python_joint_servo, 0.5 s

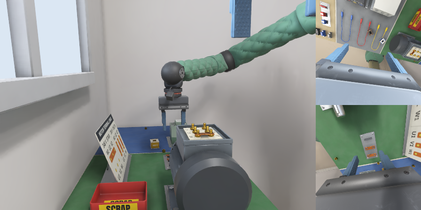R joints 50 54 -67 106 66 -87 -38, 712 -309 155, 0 0 -100, 100 -7 0, 60. L joints 81 60 -76 110 88 -97 48, 734 349 432, 0 0 -100, 0 -100 0, 110. Torso joints 870. Base. Camera 861 558 389, -10 -98 -16, -99 11 -3
right.servo_j([0.881, 0.940, -1.162, 1.857, 1.147, -1.514, -0.659])
right.gripper.move(0.060)
left.servo_j([1.411, 1.054, -1.318, 1.913, 1.530, -1.699, 0.846])
left.gripper.move(0.110)
torso.move(0.870)
base.move(0.000, 0.000, 0.000)

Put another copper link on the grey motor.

right.servo_j([0.809, 0.928, -1.206, 1.749, 1.084, -1.384, -0.722])
